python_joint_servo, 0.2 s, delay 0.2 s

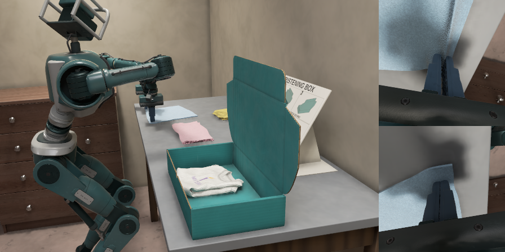R joints 97 -3 -104 97 -85 71 8, 335 110 16, 0 7 -100, -100 0 0, 0. L joints 83 80 -89 129 86 -86 -40, 336 316 31, 0 0 -100, -100 0 0, 4. Torso joints 271. Base. Camera 152 -1611 497, 20 94 -29, 97 -22 -4
right.servo_j([1.700, -0.050, -1.820, 1.695, -1.481, 1.233, 0.146])
right.gripper.move(0.000)
left.servo_j([1.456, 1.388, -1.552, 2.248, 1.494, -1.510, -0.705])
left.gripper.move(0.004)
torso.move(0.271)
base.move(0.000, 0.000, 0.000)

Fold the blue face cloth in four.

right.servo_j([1.697, -0.050, -1.823, 1.694, -1.480, 1.234, 0.146])
right.gripper.move(0.004)
left.servo_j([1.435, 1.409, -1.563, 2.262, 1.470, -1.488, -0.713])
left.gripper.move(0.000)
